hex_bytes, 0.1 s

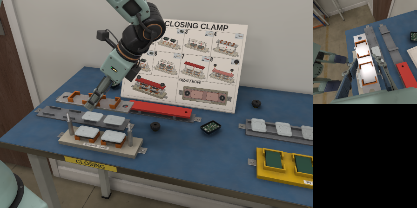R -173 414 676, -55 82 17, 28 -1 96, 51. Base. Camera 549, 0 54 84, 100 0 0

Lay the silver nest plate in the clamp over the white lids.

7A57877F4800800800B4E800800800
